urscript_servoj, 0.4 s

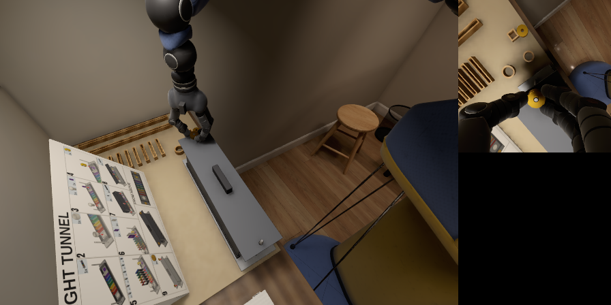R joints 101 64 -115 122 -75 -5 -16, 600 -407 153, 1 -1 -100, -95 31 -1, 18, tips 0 -21 176, 15 19 177, -15 19 177. Torso joints 839. Base. Camera 549 94 663, -9 -62 -78, -99 13 1
servoj([1.7568, 1.1217, -2.0007, 2.1234, -1.3065, -0.0850, -0.2803])
rq_move(225)
set_thumb([0.000, -0.021, 0.176])
set_index([0.015, 0.019, 0.177])
set_middle([-0.015, 0.019, 0.177])
set_torso([0.839])
set_base([0.000, 0.000, 0.0000])

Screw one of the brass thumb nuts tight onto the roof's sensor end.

servoj([1.7361, 1.1268, -1.9800, 2.1223, -1.3146, -0.0906, 0.4905])
rq_move(250)
set_thumb([0.000, -0.003, 0.168])
set_index([0.015, 0.006, 0.173])
set_middle([-0.015, 0.006, 0.173])
set_torso([0.843])
